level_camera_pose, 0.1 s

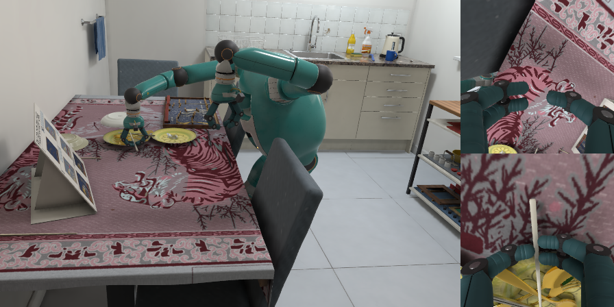R -393 671 1649, -2 100 7, -93 1 -37, 3, tips 0 -12 129, 12 9 131, -12 9 129. L 0 401 1168, 0 100 0, -79 0 -61, 21, tips 0 20 130, 12 -18 130, -12 -18 130. Base. Camera 690, 2 38 92, 100 -6 0
R402668662498600507407501463003t500500500i500500500m500500500 L500600542500600500421500439021t500500500i500500500m500500500 B500500500

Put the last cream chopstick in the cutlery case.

R402668662499600507407501463000t500503498i500498499m500499500 L500600542500600500421500439022t500501500
